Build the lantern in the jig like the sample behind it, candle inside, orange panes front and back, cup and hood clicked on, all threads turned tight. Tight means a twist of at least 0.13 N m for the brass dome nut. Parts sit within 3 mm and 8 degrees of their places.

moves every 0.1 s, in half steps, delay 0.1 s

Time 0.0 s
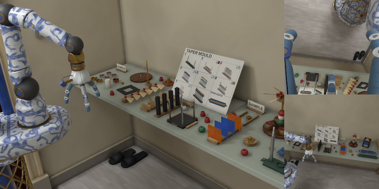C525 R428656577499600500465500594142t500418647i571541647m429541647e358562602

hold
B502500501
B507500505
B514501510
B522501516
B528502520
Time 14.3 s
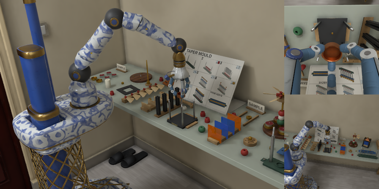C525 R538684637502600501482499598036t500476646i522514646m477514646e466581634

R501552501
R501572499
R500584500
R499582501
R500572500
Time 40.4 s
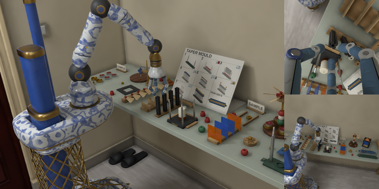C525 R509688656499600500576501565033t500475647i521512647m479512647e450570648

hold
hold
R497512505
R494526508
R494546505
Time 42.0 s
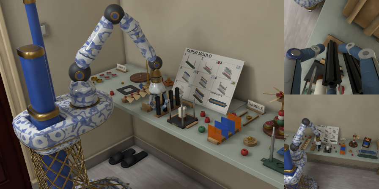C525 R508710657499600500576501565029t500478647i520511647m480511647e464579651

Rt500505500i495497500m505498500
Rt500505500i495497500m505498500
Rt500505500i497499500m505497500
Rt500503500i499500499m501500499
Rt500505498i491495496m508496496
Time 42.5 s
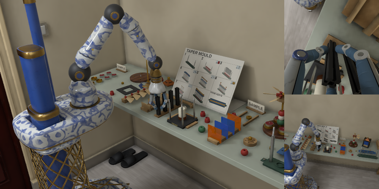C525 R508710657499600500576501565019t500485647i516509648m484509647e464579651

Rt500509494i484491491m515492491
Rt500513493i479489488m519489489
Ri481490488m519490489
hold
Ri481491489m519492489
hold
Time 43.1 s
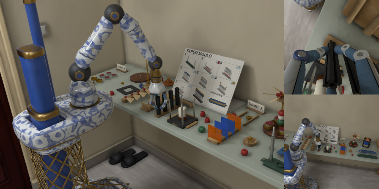C525 R508710657499600500576501565015t500486646i514507646m485507646e464579651

hold
R499490501500498497500
R499476501500496494500
R497456500
R497438500
R500412500
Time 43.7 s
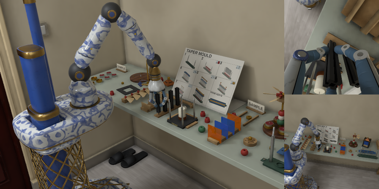C525 R508703657502600500575499566014t500486646i514507646m486507646e457574650

R503394500
R509390495
R520402490
R544426483
R565454474
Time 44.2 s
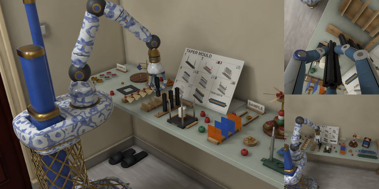C525 R511677656502600500575498566014t500486646i514507646m486507646e444568647

R592480461
R610498453m520493489
R619508450
R618510452
R603510456
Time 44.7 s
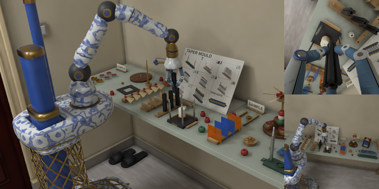C525 R537674644501600501575499566014t500486646i514507646m486508646e465579644

R583508464499500499500
R560504474
R541504483
R522502491
hold
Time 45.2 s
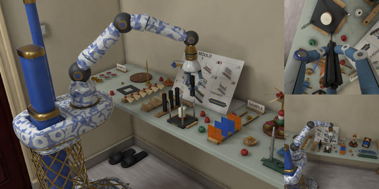C525 R554676637500600500575500567014t500486646i514507646m486508646e476590642

Ri480492489
hold
hold
R499506499503502500500
R497514497
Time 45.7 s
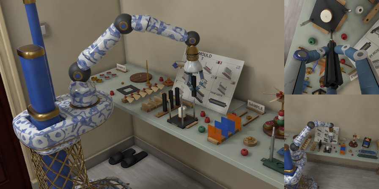C525 R554676637501600500575499566014t500487646i514507647m486508646e476590641

R499516499503502500500
R500514500
R500512500
R500510500
R499506501
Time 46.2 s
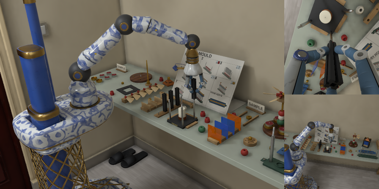C525 R554680636501600502576498565014t500487646i514507647m486508646e477591641

hold
hold
Ri480493489m520494489
R500502500
R500514500
R500530500
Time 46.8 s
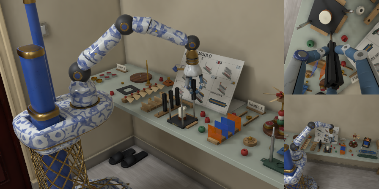C525 R554681636501600502576498565014t500487645i514508647m486508646e477591641

R500552500
R500568500
R500578500
R500576500
R500568500
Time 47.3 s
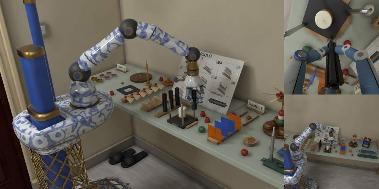C525 R554699636501600502576498565014t500487645i514508647m486509646e483598640

R500556500
R499542501
R500528500t500507496i484494492m515495492
R500512500t500502499i495498498m506498498
Rt500499500i501500500m499500500
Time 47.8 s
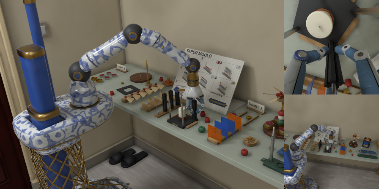C525 R554709636501600502576498565015t500487645i514508647m485509646e486602640

Rt500499500i501501500m499501500
Rt500498500i501501500m499501500
Rt500498500i501501500m499501500
R500500500t500494500i504503500m496503500
Rt500493500i505503499m494504499
Rt500494501m496502500
Rt500496501i502501500
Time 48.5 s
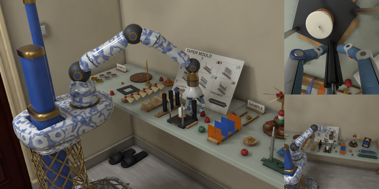C525 R554709636501600502576498565029t500479646i520511647m480512646e486602640

hold
Rm501500500
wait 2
R500484500
R500468500
R500444500
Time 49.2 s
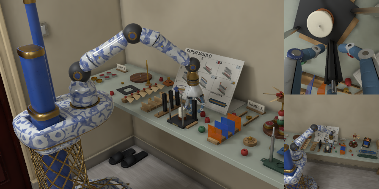C525 R554706636501600502576498565032t500476647i521512647m479512647e484601640

R500426500
R497406500
R493400504t500499500i501500500m499500500
R479414516
R461436529
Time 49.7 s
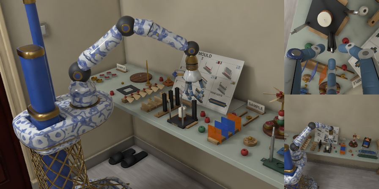C525 R552683638501600502576498565033t500476647i521512647m479512647e476590641

R439462546
R421484559
R407498570500500503500
R401504575
R405506571
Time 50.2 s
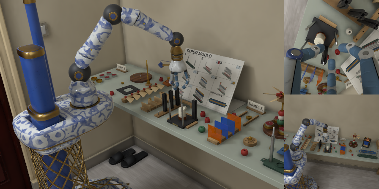C525 R531679654501600501576498565034t500475647i522512647m478513647e460576648

R417510560500500503500
R439524543
R460538530
R481540517
R493534507499500501500
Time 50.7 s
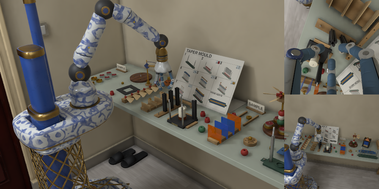C525 R517686665500600501576499565034t500475647i522512647m478513647e455573652

R499520501
hold
hold
hold
R501512499
R500526500
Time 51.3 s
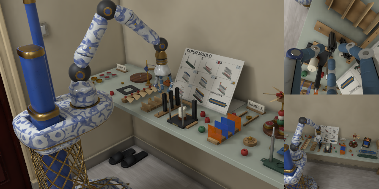C525 R517688665500600500576500565034t500475647i522512647m478513647e456574653

R500546500
R501562501
R503570500
R500568500
R500552500
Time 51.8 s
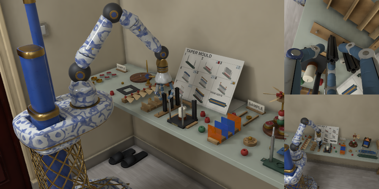C525 R517703665499600500576500565034t500475647i522512647m478513647e466581655

R500534500501500499500
R500516500
hold
hold
Rt500503500i497499500m503498500
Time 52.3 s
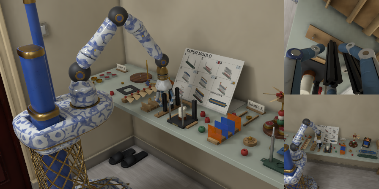C525 R517709665500600501576499565034t500475647i522512647m479512647e468583655

Rt500505500i495498500m504497500
Rt500505500m504497500
Rt500505500i495497500m505497500
Rt500505500i495497500m505498500
Rt500505500i495497500m505498500
Rt500505500i499500500m501500500
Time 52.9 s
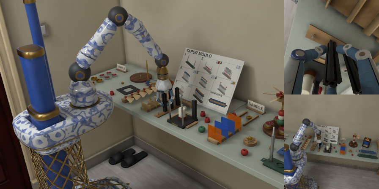C525 R517709665500600501576499565019t500483647i516509647m484509647e468583655

Rt500501500i497498499m503499499
Rt500506497i490494495m510495495
Rt500510494i483490490m516491490
Rt500513492i480489487m519489488
Rt500512493i480490488
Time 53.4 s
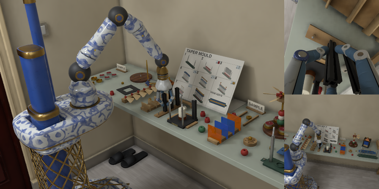C525 R517709665500600501576499565015t500486646i515507647m486507646e468583655

Ri481491489m518491490
hold
hold
R500492500501498499500
R500482500502498496500
R497466500
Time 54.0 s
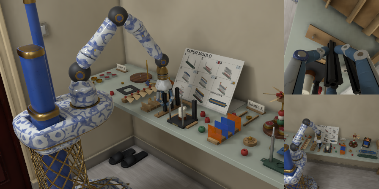C525 R517708665501600502575498566014t500486645i514507646m486507646e467582654

R499450501501500499500
R500430500
R501412499
R500400497i481492490m519492490
R504398496
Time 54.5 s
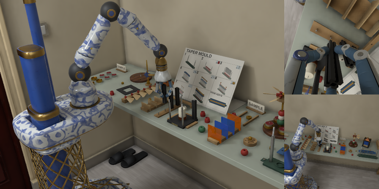C525 R517691665502600502575497566014t500487645i514507646m486507646e455573652

R518414490
R534436484
R555464472
R570486464
R573502462500498500500
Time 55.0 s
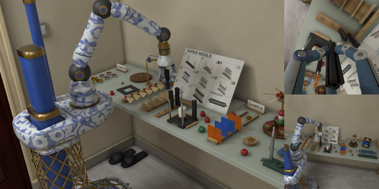C525 R526674660502600502575497566014t500487645i514508647m486507646e456573649

R567508464
R548508473
R531506483t500510495i480492489m520492489
R515502492
R506500498
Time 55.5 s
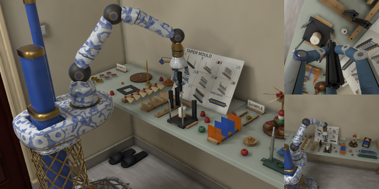C525 R539675653501600503575497567014t500487645i514508647m486508646e465579647

hold
hold
R497506500503500497500
R497514500504500496500
R497516500
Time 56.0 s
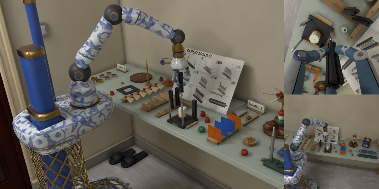C525 R539677653503600504575495566014t500487645i514508647m486508646e464579647

R500514500
R500514500
R500512500
hold
hold
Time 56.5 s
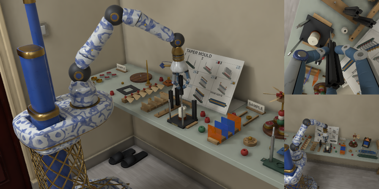C525 R539680653504600504575494566014t500487645i514508647m486508646e465580647

hold
R500514500m521493489
R500534500
R500554500
R500568500i479493489
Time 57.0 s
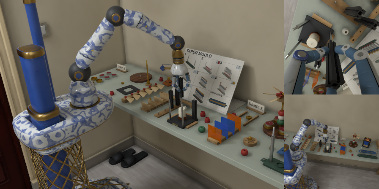C525 R539687653503600504575495566014t500487645i514508647m486508646e468582647

R500576500
R500576500
R500568500
R500556500
R500540500
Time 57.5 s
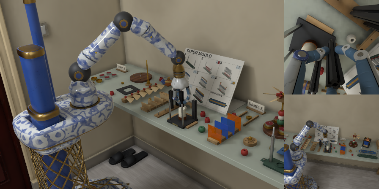C525 R539705653503600504575495566014t500487645i514508647m486508646e476590647

R500526500t500507497i484494492m516494492
R499514501t500502499i494498498m506498498
Rt500499500i501500500m499500500
Rt500499500i501501500m499501500
Rt500498500i501501500m499501500
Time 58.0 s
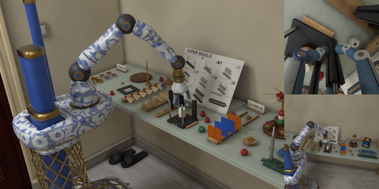C525 R539709653504600504575494566018t500486645i516509647m484508647e477591647

R500500500t500498500i502501500m499501500
Rt500494500i505503500m496503500
Rt500493501m495504500
Rt500494501m496503500
Rm498501500
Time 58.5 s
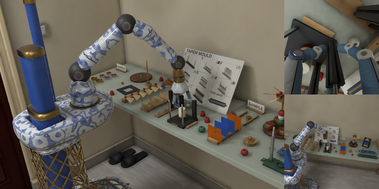C525 R539709653503600504575495566030t500478646i520511647m479512647e478591647

hold
Rt500499501
Rt500499500
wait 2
R500486500
R500468500
R500444500
R500426500
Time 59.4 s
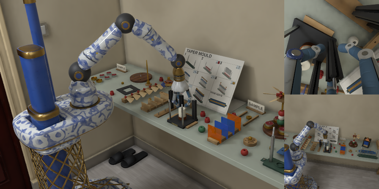C525 R539705653504600504575494566032t500476646i521512647m479512647e475588647

R499412501
R496408504t500499500i501501499
R489424515
R480450529499500501500m500501500
R469482546496500504500
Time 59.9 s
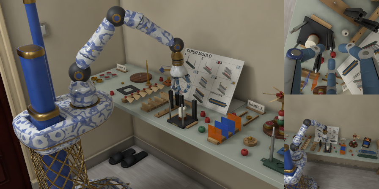C525 R538684655504600504575494566033t500475646i521512646m479512647e465579648

R462508560496502504500
R458524564496502504500
R460528560497502503500
R469524546498502504500
R481516530
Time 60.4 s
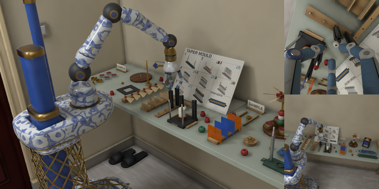C525 R528687671501600500576499565034t500475646i522513646m479513647e462578656

R491508514
hold
R500500500500500500500
hold
R500502500
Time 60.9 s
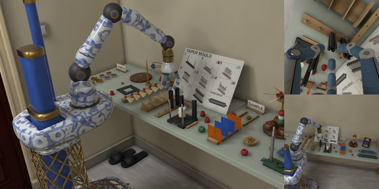C525 R526688673500600500576500565034t500475646i522513646m479513647e462579657

R500512500
R500526500
R503546500
R503562500
R503568500499500501500
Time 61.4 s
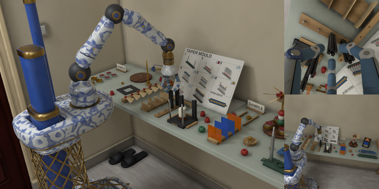C525 R527696673500600500576500565034t500475646i522513646m479513647e467583658

R500566500
R500552500
R500534500
R500516500
hold
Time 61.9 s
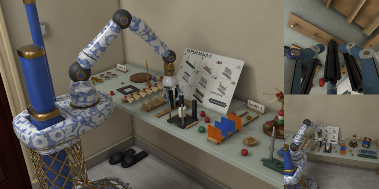C525 R527709673499600500576501565034t500475646i522513646m479513647e473588660

hold
Rt500502500i498499500m503498499
Rt500505500i497498500m505497499
Ri497498500m504497500
Rt500505500i496498500m504497500
Rt500505500i496498500m503498500
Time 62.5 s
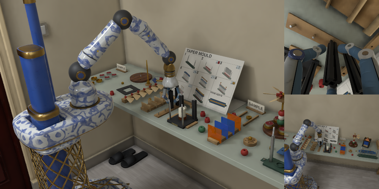C525 R527710673499600500576501565026t500480646i519511646m483510646e473588660

Rt500505500m504497500
Rt500505500i496498500m504498500
Rt500505500i501500500m500501500
Rt500502499i496498498m504498498
Rt500507496i489494494m511493493
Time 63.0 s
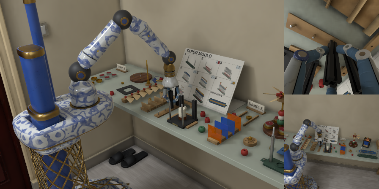C525 R527709673499600500576501565018t500486647i517510647m485509647e473588660

Rt500511493i482490490m518489489
Rt500512493m518490489
Rt500511494
hold
Rt500510495i483492491
